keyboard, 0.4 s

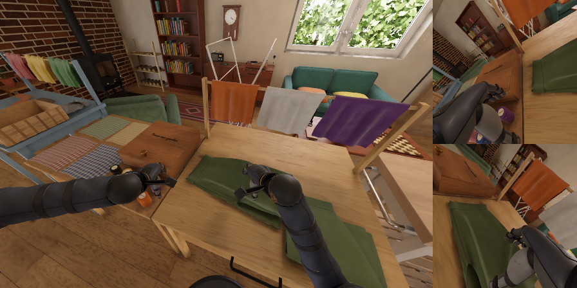R 129 487 314, -1 99 15, -16 -15 98, 86, tips 15 -4 125, 21 97 126, 4 97 125, -13 98 121, -27 96 107. L -215 485 322, 0 99 15, 10 15 -98, 86, tips 15 4 124, 21 -97 125, 4 -97 125, -13 -98 121, -27 -96 107. Base. Head 0 41. Camera 1436, 0 66 75, 100 0 0

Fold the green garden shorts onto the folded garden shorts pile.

R> d19 f3 w40 k1 q9 x1 L> d70 f4 w10 k1 q5 x1
